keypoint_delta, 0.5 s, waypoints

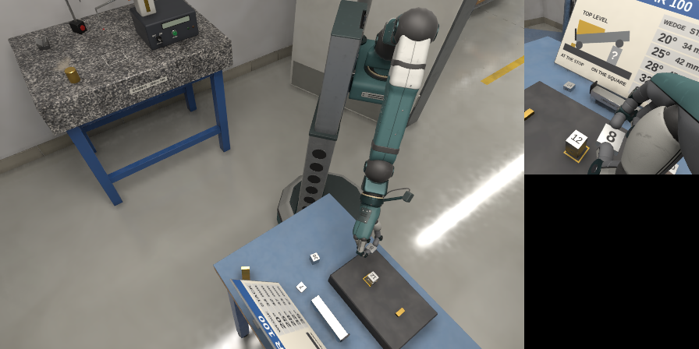R 315 897 416, 33 88 -35, -73 0 -68, 11, tips 18 28 107, 18 63 108, 6 45 65. Base. Camera 1047, 0 79 61, 100 0 0

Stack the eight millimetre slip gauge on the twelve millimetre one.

R499500500497500496504500503t500501499i501496498m500500500 B594492396
